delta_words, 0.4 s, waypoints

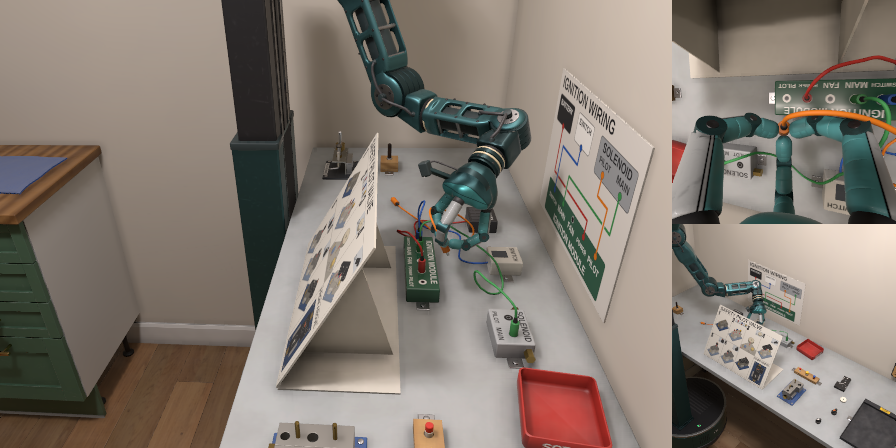R 185 535 840, -38 91 -19, 52 38 77, 12, tips 0 -15 136, 13 8 136, -10 6 136. Base. Camera 1490, -1 50 87, 100 3 0

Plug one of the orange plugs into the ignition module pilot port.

R left 14 down 17 near 5 tipaway 11 ccw 12 tipleft 13 close 12t500504498i494497497m503498497 B500500500
